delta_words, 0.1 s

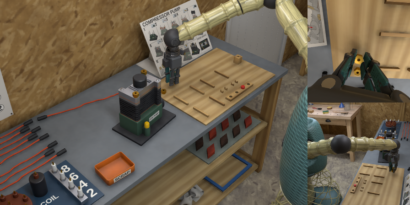R 78 1138 1632, 0 100 0, 51 0 -86, 22. Camera 1197, -1 62 79, 100 1 0

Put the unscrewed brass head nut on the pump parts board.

R down 15 away 1 tipaway 0 close 22
